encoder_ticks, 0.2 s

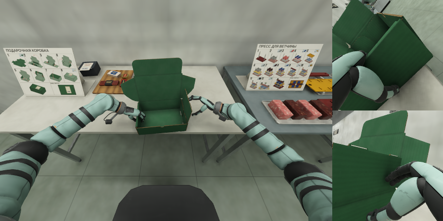R joints 31 46 -26 91 132 -42 -23, 526 -132 902, 0 81 -59, 76 38 52, 64, tips 13 1 105, 17 77 106, 4 78 105. L joints 45 49 -41 88 118 -70 -41, 498 150 821, 4 -17 -98, -9 98 -17, 12, tips 13 -29 103, 17 -53 105, 4 -54 104. Torso joints 230. Base. Head 0 43. Camera 144 -1 1349, 63 0 -78, 0 -100 0
2398,2566,1754,3089,3552,1565,1784,64,13,1,105,17,77,106,4,78,105,2560,2607,1581,3049,3391,1252,1586,12,13,-29,103,17,-53,105,4,-54,104,230,0,0,2048,2047,2537

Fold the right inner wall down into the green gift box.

2426,2552,1742,3101,3497,1547,1728,66,13,0,105,17,80,105,4,79,105,2558,2596,1574,3032,3383,1251,1578,12,13,-29,103,17,-53,105,4,-54,104,229,0,0,2048,2046,2537
